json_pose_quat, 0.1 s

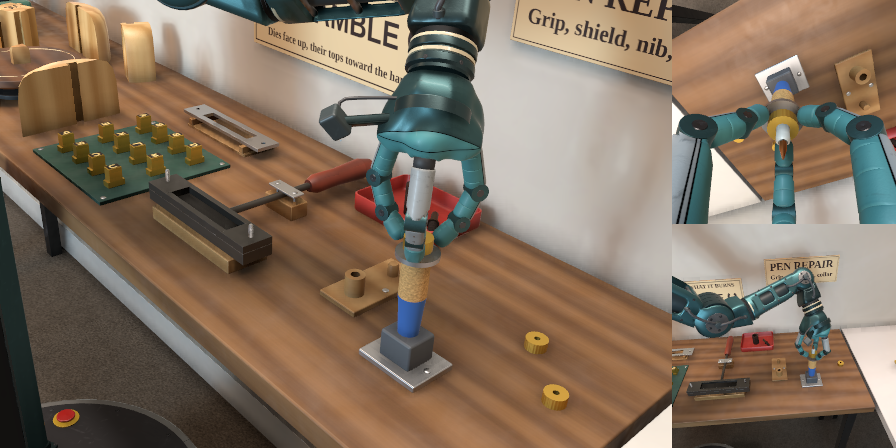R 567 -126 153, -1 1 -100, -2 100 1, 31, tips 0 -24 153, 20 11 152, -20 12 152. Base. Camera 622 -767 507, -18 86 -48, 97 23 5
{"arm": {"position": [0.567, -0.126, 0.153], "rotation": [0.005, 0.008, -1.000, -0.003], "gripper": 0.031, "thumb": [0.000, -0.024, 0.153], "index": [0.020, 0.011, 0.152], "middle": [-0.020, 0.012, 0.152]}, "base": [0.000, 0.000, 0.000]}

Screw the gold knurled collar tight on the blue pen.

{"arm": {"position": [0.567, -0.126, 0.152], "rotation": [0.005, 0.236, -0.972, -0.003], "thumb": [0.000, -0.025, 0.153], "index": [0.021, 0.012, 0.152], "middle": [-0.021, 0.012, 0.152]}}
